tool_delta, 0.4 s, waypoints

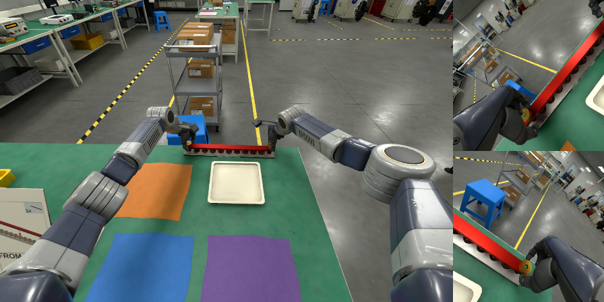R 189 551 628, 0 100 -1, 2 1 100, 19, tips 14 24 125, 16 70 126, 7 45 69, -10 42 62, -22 41 57. L -157 555 632, 0 100 0, -34 0 -94, 22, tips 15 -21 124, 15 -72 125, 6 -43 74, -10 -40 66, -22 -39 59. Base. Head 0 43. Camera 611, 0 68 73, 100 0 0

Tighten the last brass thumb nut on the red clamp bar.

R500500500500500500484t487512499i514488499m500500499r500500500l500500500 L500500500i500500500m499500500r500500500l501500499 B500500500 E501500
